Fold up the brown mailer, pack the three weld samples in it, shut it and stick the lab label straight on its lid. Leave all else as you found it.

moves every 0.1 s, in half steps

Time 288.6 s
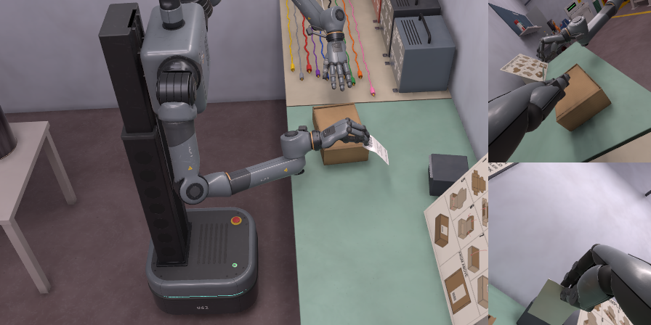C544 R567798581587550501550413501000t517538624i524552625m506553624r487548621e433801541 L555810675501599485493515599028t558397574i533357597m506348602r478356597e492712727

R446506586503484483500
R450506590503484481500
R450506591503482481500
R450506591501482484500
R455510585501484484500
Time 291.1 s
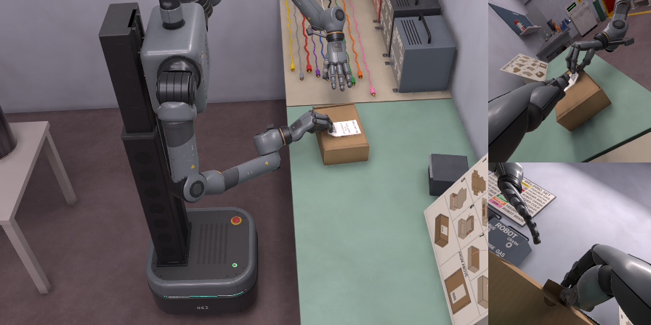C544 R544817619587545519544411509000t517538624i524552625m506553624r487548621e431802544 L555810675501599485493515599028t558397574i533357597m506348602r478356597e492711727

hold
R500500500
hold
L502512477e506516499
L505530442e515540495
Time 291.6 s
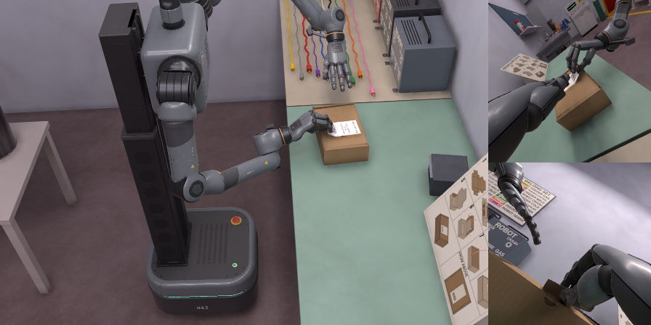C544 R544817619587545519544411509000t517538624i524552625m506553624r487548621e431802544 L555811673501599485493515599028t558397574i533357597m506348602r478356597e493713726

L505544420e521554490
L506546416e527554479
L506546418
L505546420
L502542439
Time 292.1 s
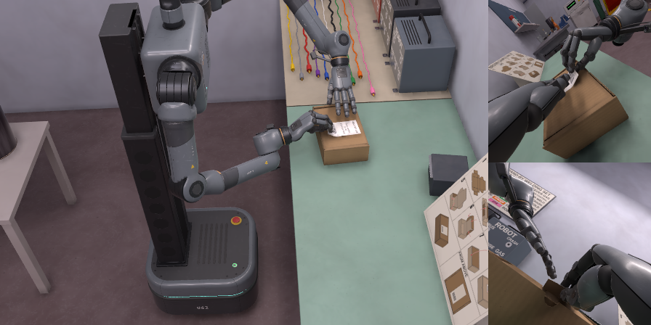C544 R544817619587545519544411509000t517538624i524552625m506553624r487548621e431802544 L557823651500599485493515599028t558397574i533357597m506348602r478356597e500726719

L501536469
L501534492
L497534496
L498528498i500503503r500501501
Rt501503498i500499499r500499499 Li500503503r500501502
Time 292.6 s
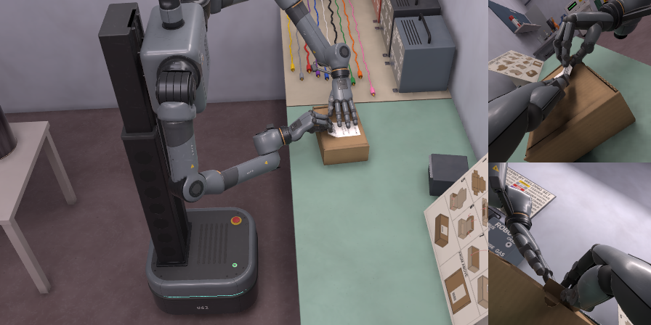C544 R544817619587545519544411509000t516537624i524552625m506552624r487548621e431802544 L558830647501599483493517598030t558397574i533356595m506344598r478355595e502733717

Li500502502m500503504r500501502
Rt501505498i500498499m500499500 L498516500i500502501
Ri500498500 Lm500504505r500503504
Rr500501500 Li500503503m500505506
L498512500i500502502m500506507
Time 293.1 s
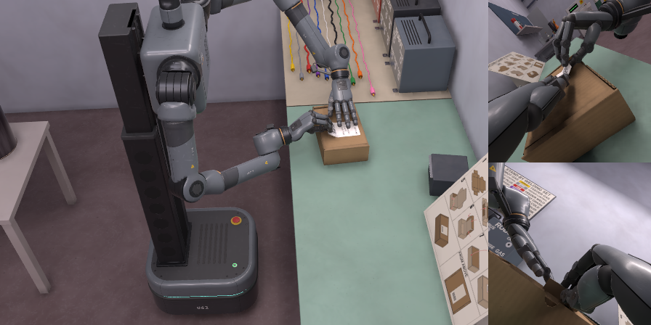C544 R544817620587545519544411509000t516537623i524552625m506552624r487548621e431802544 L558831647502598481493519598031t558397574i534356594m506343597r478353594e501734717

R500500500m500499500 Li500502503m500506508r501505506
Li500503503
Rt500502500i500499500 Lm500507508r501505506
Rt500499500i500501500m500500499 Li500503504m500509510r501505506
R502500500m500501500r500501500 Li500503505r501505506
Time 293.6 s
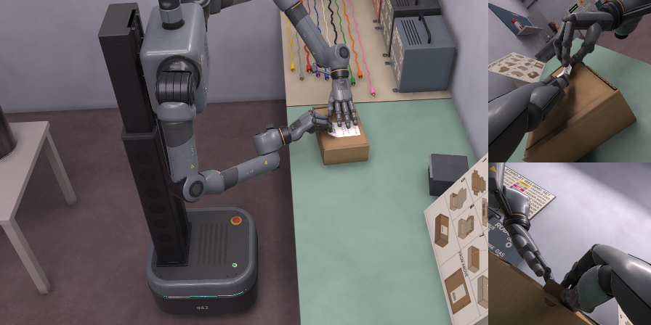C544 R543816620587545519544411509000t516537623i524552625m506551624r487549621e431802544 L558831647502598480493520598030t558397574i533357595m506345598r478355596e501734718

Rt500498500i500502500m500503500r500502500 Li500501502m500509510
Rt500498500i500503500m500504500r500503500 Li500503504r501505505
Rt500496500i500504500m500504500r500504500 Lm500509510
Rt500493500i501509500m500508501r499511500 Lm500510510
Rt501493500i501507500r499509500 Li500502502m500510510
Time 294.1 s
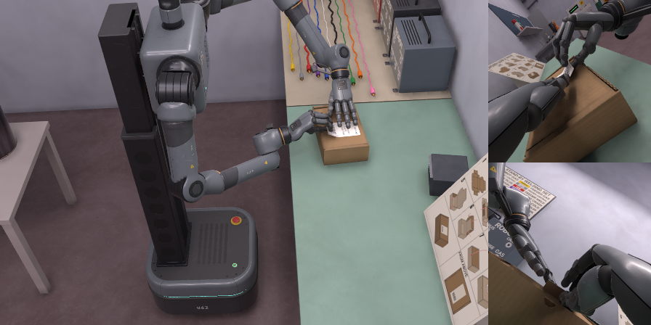C544 R543816620587545519544411509008t516532623i524557625m506557624r487554620e431802544 L558830646502598480493520598029t558397574i533357597m506346600r478356597e501734718

Rt501494500r499508500 L496518503511500502500m500510510
Rt501494500 L497518505m500510510
Rt500494500m500501500 Li500502502
Rt500493501i500501500m500501500r500501501 Lm500510511
R502502500t500489501i500504500m500505500r500504501
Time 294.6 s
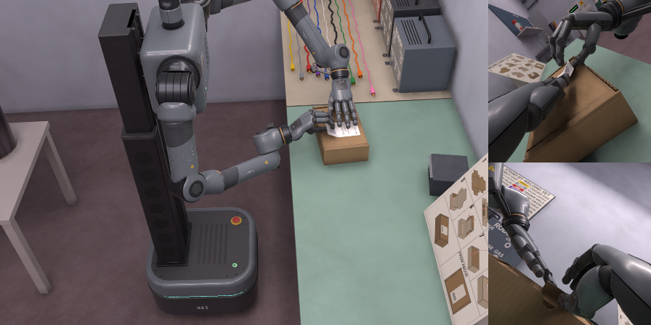C544 R544816619587545519544411509015t517530623i525562625m506562625r486562621e431802544 L558830646503598480493520598028t558397574i533358597m506346600r478356597e501735718

R502500500t500488501m500504500
R504498499t499488501r500503500 Lm500511511
R504498499t499490500
R504498499 Lm500511512
R504498499 Lm500512512
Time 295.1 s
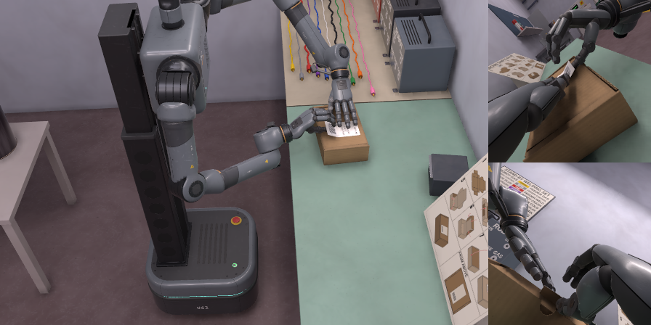C544 R544814620587545519544411509028t517521623i525566625m506566625r486566621e431802544 L558830646503598480493520598028t558397574i533358597m506346600r478356597e501735718

R498498498t499496500
R488500498t499498501
R480498499t499500501 Li500501502
R471496499t499501500e471496497
R463496498t500503500 Lr500503504
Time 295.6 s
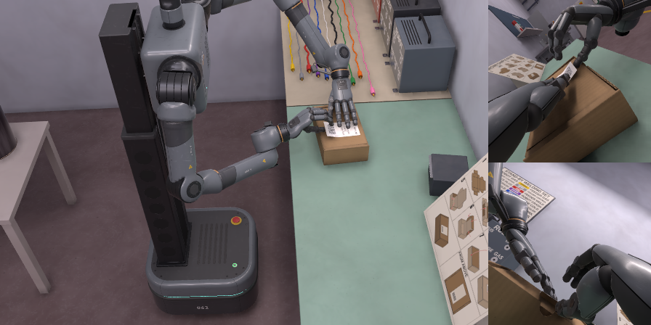C544 R541813620587545519544411509030t516519624i525566625m506566625r486566621e428802544 L558830646503598480494520598029t558397574i533357597m506346600r478356597e501735718

R469498497t500506500 Lm500513512
R482500499t500507500 L499518504i500502501m500513512
Li499505504r500503503
Li500501500m500513513
Li500500499r500502502
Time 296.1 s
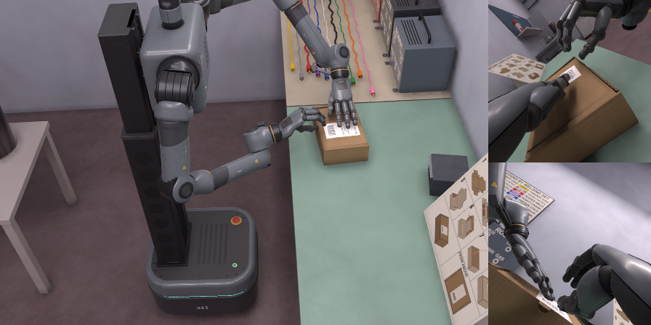C544 R536813619587545519544411509023t516526624i525566625m506566625r486566621e424801543 L558830646503598480494520598027t558397574i533359599m506347601r478357598e501734718

Li500500498
Li500500498
Li500500497
R504504501 Lr500501501
R506504501 Li500500497
Li500501499
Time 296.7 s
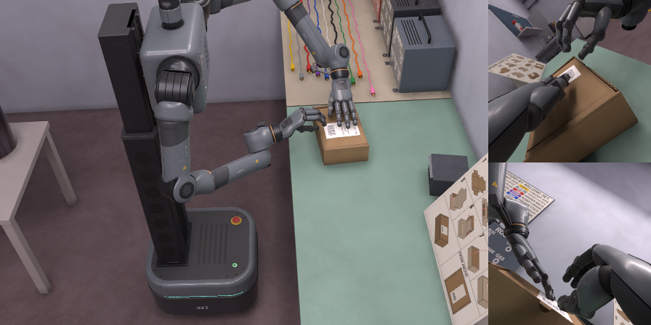C544 R536813619587545519544411509023t516527624i525566625m506566625r486566621e425801543 L558830646503598480494520598028t558397574i533359596m506347601r478356597e501734718

Li500501501
R502502500 Li500500502
R498500498t500498500i500502500m500502500r500502500
R481490495t500493500i501507500m500507500r499507500
R465482486
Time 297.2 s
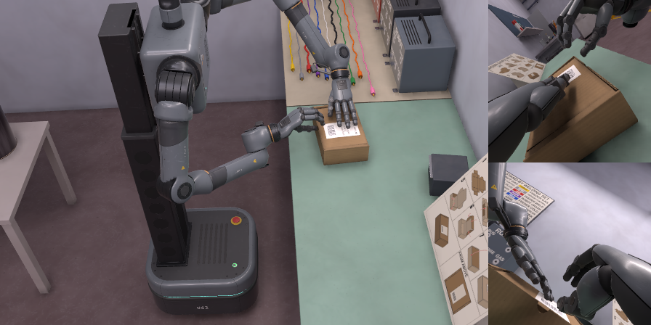C544 R533811619587545519544411509030t516523624i526570625m506570625r485570621e423801542 L558830646503598480494520598028t558397574i533358596m506346601r478356597e501734718

R477478457498504502500 Lm500514514
R500478425499508504500e462478468
R513480407499508506500
R516482404499510506500 L499514504
R518482404499510506500 L499496504
